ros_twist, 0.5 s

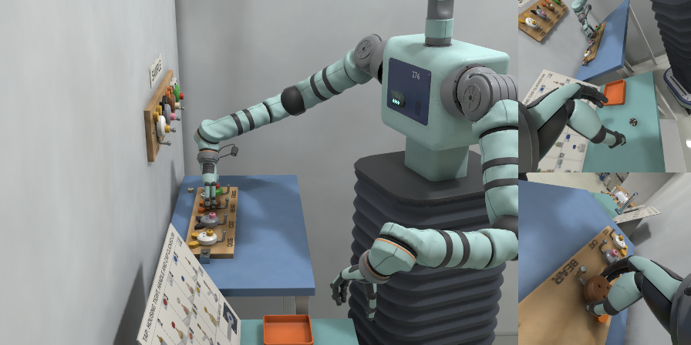R 493 -341 880, 0 0 -100, 37 93 0, 45, tips 14 9 104, 20 66 105, 5 67 105. L 393 366 934, 0 1 -100, -37 93 1, 61, tips 13 -2 105, 20 -76 106, 6 -76 106. Base. Camera 919 1298 1639, -31 -88 -37, -94 33 -1

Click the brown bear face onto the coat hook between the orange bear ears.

right_twist: {linear: {x: 0.000, y: 0.000, z: -0.008}, angular: {x: 0.00, y: 0.00, z: 0.00}}
right_gripper: {position: 0.030}
right_thumb: {thumb_x: -0.003, thumb_y: -0.001, thumb_z: 0.002}
right_index: {index_x: 0.000, index_y: 0.000, index_z: 0.000}
right_middle: {middle_x: 0.000, middle_y: 0.000, middle_z: 0.000}
left_twist: {linear: {x: 0.000, y: 0.000, z: 0.000}, angular: {x: 0.00, y: 0.00, z: 0.00}}
left_gripper: {position: 0.061}
left_thumb: {thumb_x: 0.000, thumb_y: 0.000, thumb_z: 0.000}
left_index: {index_x: 0.000, index_y: 0.000, index_z: 0.000}
left_middle: {middle_x: 0.000, middle_y: 0.000, middle_z: 0.000}
cmd_vel: {linear: {x: 0.000, y: 0.000}, angular: {z: 0.000}}
